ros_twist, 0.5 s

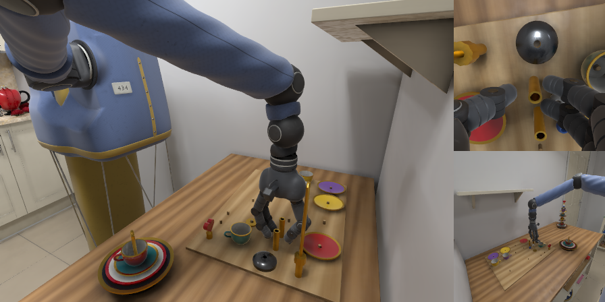R 792 -122 69, 1 0 -100, -99 11 -1, 29, tips 0 -26 177, 15 25 178, -15 25 178. Base. Camera 954 -622 475, -50 79 -35, 85 53 -1

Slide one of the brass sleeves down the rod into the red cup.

twist: {linear: {x: -0.002, y: 0.000, z: 0.001}, angular: {x: 0.00, y: 0.00, z: 0.00}}
gripper: {position: 0.011}
thumb: {thumb_x: 0.000, thumb_y: 0.019, thumb_z: 0.000}
index: {index_x: 0.000, index_y: -0.017, index_z: 0.000}
middle: {middle_x: 0.000, middle_y: -0.018, middle_z: -0.001}
cmd_vel: {linear: {x: 0.000, y: 0.000}, angular: {z: 0.000}}
